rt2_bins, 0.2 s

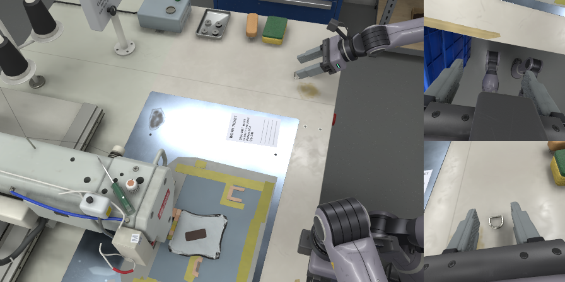R 513 -411 41, 82 12 -55, 14 -99 0, 50. L 398 195 173, 0 0 -100, 0 -100 0, 94. Camera 479 442 936, 20 -51 -84, -96 -28 -7

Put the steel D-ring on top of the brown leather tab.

0 132 129 116 127 130 128 119 128 128 128 128 128 128 0
